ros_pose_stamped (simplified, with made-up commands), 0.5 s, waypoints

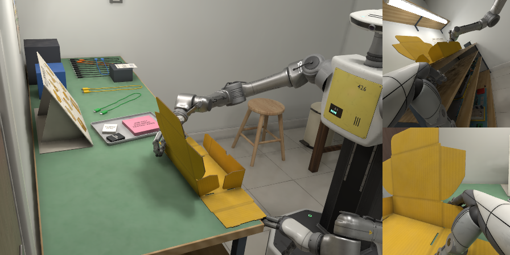R 759 -187 832, 8 70 -71, 98 9 19, 104, tips 9 -8 133, 25 116 134, 7 110 135, -11 111 131. L 592 218 710, 14 -57 -81, -38 73 -57, 104, tips 9 10 133, 25 -111 135, 7 -113 136, -12 -113 132. Base. Camera 1268 854 1510, -43 -79 -44, -89 45 7
right_pose: {position: {x: 0.7592, y: -0.1867, z: 0.8324}, orientation: {x: -0.597, y: -0.706, z: -0.316, w: 0.214}}
right_gripper: {position: 0.1037}
right_thumb: {thumb_x: 0.0092, thumb_y: -0.0077, thumb_z: 0.1328}
right_index: {index_x: 0.0252, index_y: 0.1159, index_z: 0.1335}
right_middle: {middle_x: 0.0068, middle_y: 0.1100, middle_z: 0.1354}
right_ring: {ring_x: -0.0112, ring_y: 0.1109, ring_z: 0.1313}
left_pose: {position: {x: 0.5916, y: 0.2178, z: 0.7100}, orientation: {x: -0.207, y: 0.929, z: -0.307, w: 0.010}}
left_gripper: {position: 0.1037}
left_thumb: {thumb_x: 0.0088, thumb_y: 0.0099, thumb_z: 0.1327}
left_index: {index_x: 0.0248, index_y: -0.1112, index_z: 0.1353}
left_middle: {middle_x: 0.0066, middle_y: -0.1130, middle_z: 0.1356}
left_ring: {ring_x: -0.0116, ring_y: -0.1134, ring_z: 0.1318}
base: {forward: 0.0000, left: 0.0000, turn_left: 0.000}

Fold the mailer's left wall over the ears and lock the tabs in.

right_pose: {position: {x: 0.7597, y: -0.1842, z: 0.8245}, orientation: {x: -0.594, y: -0.707, z: -0.323, w: 0.207}}
right_gripper: {position: 0.1008}
right_thumb: {thumb_x: 0.0100, thumb_y: -0.0044, thumb_z: 0.1336}
right_index: {index_x: 0.0256, index_y: 0.1202, index_z: 0.1308}
right_middle: {middle_x: 0.0068, middle_y: 0.1102, middle_z: 0.1354}
right_ring: {ring_x: -0.0112, ring_y: 0.1109, ring_z: 0.1312}
left_pose: {position: {x: 0.6006, y: 0.2285, z: 0.7884}, orientation: {x: -0.190, y: 0.948, z: -0.256, w: -0.004}}
left_thumb: {thumb_x: 0.0086, thumb_y: 0.0100, thumb_z: 0.1327}
left_index: {index_x: 0.0250, index_y: -0.1129, index_z: 0.1346}
left_middle: {middle_x: 0.0068, middle_y: -0.1134, middle_z: 0.1350}
left_ring: {ring_x: -0.0116, ring_y: -0.1135, ring_z: 0.1318}
base: {forward: 0.0000, left: 0.0001, turn_left: 0.000}
